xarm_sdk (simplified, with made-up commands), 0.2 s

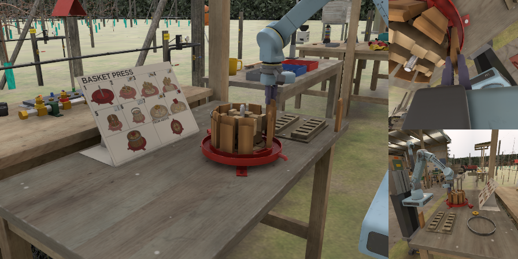R 546 -114 978, 1 -1 -100, -59 -81 0, 8. Base. Camera 93 908 1256, 56 -76 -32, -81 -59 -1
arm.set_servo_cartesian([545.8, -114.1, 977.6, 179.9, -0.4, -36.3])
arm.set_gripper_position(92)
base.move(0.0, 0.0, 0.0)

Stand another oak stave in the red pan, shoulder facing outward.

arm.set_servo_cartesian([546.6, -110.2, 976.6, 180.0, -0.4, -36.3])
arm.set_gripper_position(5)
base.move(0.0, 0.1, 0.0)
